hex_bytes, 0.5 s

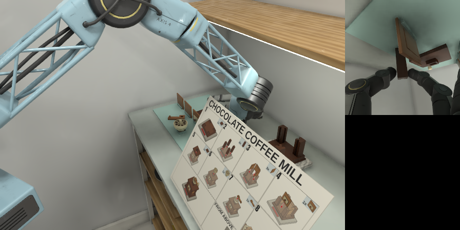R 221 564 889, 5 69 72, -96 -16 22, 23, tips 0 -25 175, 30 120 161, 0 21 178, -30 125 157. Base. Camera 1438, -4 52 85, 100 8 0

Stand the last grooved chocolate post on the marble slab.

800800800800800800FC28008717DD8007A484C8007427B98007AB853800800800
